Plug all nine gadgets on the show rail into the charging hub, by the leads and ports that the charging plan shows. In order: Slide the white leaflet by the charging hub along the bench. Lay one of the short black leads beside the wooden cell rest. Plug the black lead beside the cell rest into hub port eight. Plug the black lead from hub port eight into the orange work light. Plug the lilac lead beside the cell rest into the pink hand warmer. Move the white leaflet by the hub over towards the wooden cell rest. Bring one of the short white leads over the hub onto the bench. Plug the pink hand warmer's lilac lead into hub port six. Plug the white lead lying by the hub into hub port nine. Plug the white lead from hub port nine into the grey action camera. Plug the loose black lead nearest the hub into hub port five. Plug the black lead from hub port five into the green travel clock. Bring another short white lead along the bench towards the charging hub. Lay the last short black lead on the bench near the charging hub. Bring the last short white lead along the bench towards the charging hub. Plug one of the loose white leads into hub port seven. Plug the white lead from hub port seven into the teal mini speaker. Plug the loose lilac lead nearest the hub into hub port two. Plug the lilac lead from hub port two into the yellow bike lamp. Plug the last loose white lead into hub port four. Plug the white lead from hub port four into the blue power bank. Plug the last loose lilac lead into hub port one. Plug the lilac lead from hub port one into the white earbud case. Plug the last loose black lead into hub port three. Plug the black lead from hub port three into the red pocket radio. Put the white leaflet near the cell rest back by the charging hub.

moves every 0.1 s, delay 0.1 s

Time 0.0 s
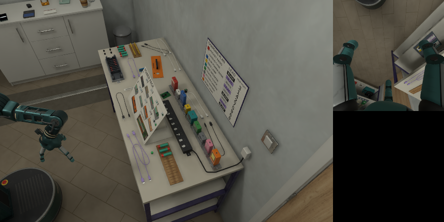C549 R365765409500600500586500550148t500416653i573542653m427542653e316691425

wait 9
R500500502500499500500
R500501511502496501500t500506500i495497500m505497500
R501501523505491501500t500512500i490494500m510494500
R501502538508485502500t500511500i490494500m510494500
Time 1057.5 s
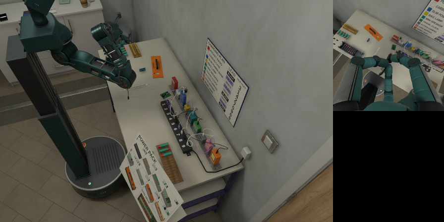C549 R444685536545576546543527414004t500492636i513507652m493504636e447708487

hold
hold
hold
hold
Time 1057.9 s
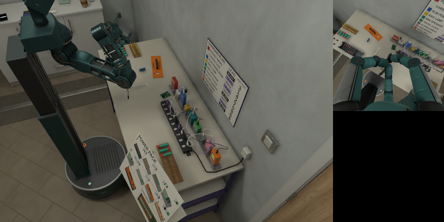C549 R444685536545576546543527414004t500492636i513507652m493504636e447708487

hold
hold
hold
hold
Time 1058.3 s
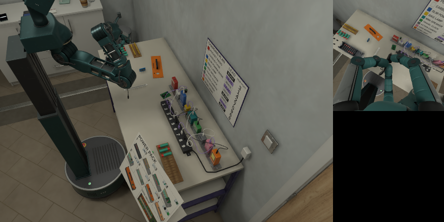C549 R444685536545576546543527414004t500492636i513507652m493504636e447708487

hold
hold
hold
hold
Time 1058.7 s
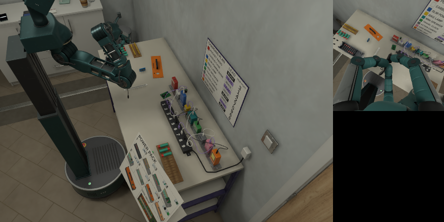C549 R444685536545576546543527414004t500492636i513507652m493504636e447708487

hold
hold
hold
hold
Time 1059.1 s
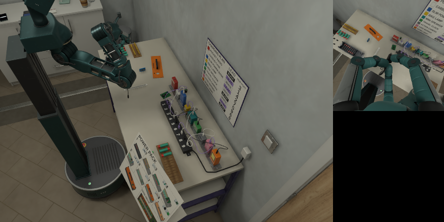C549 R444685536545576546543527414004t500492636i513507652m493504636e447708487

hold
hold
hold
hold
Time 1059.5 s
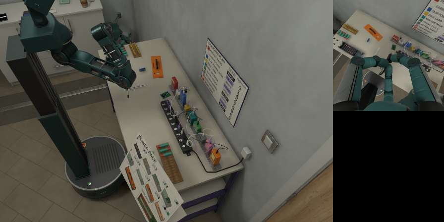C549 R444685536545576546543527414004t500492636i513507652m493504636e447708487

hold
hold
R501503500
R501506501
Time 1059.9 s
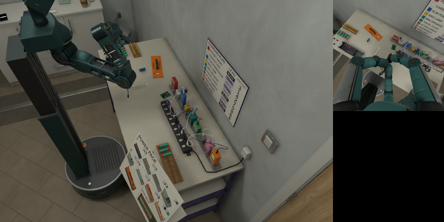C549 R444685536545576546543527414004t500492636i513507652m493504636e447708487

R502509502500501499500
R503512502
R505516502500502500500
R506519503501502501500
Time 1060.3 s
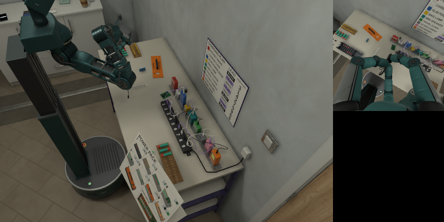C549 R445689536547576546542527413004t500492636i513507652m493504636e446712488

R507520503
R507522503500501499500
R509524503500500497500
R510527503500499495500
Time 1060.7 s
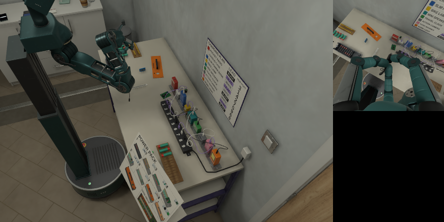C549 R448697537547576545540527413004t500492636i513507652m493504636e443722491

R512527502500498492500
R513526502500497490500
R514525502500497488500
R514525502499496486500
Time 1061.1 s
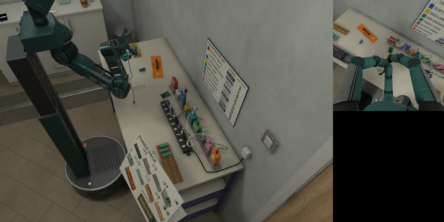C549 R453708538554570547545523414004t500492636i513507652m493504636e435738495

R514523501498495483500
R513521501498494480500
R513520500497494478500
R512520500496494478500
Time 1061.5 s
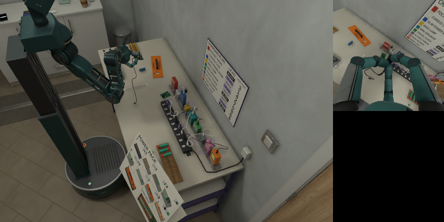C549 R459718539565557550555510417004t500492636i513507652m493504636e423752498

R512520499495495478500
R511520499494495477500
R510520498492495477500
R510520497490495477500
